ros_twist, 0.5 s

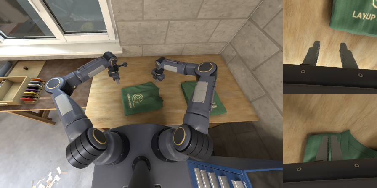R 585 -164 822, -1 0 -100, -77 -64 0, 4. L 543 168 913, 0 0 -100, -96 -26 0, 40. Base. Head -2 61. Camera 40 -2 1584, 48 -2 -88, -4 -100 0

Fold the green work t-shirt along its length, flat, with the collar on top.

right_twist: {linear: {x: 0.006, y: 0.007, z: -0.004}, angular: {x: 0.00, y: 0.00, z: 0.01}}
right_gripper: {position: 0.034}
left_twist: {linear: {x: 0.000, y: 0.000, z: 0.000}, angular: {x: 0.00, y: 0.00, z: 0.00}}
left_gripper: {position: 0.040}
cmd_vel: {linear: {x: 0.000, y: 0.000}, angular: {z: 0.000}}
head: {pan: 0.00, tilt: 0.00}
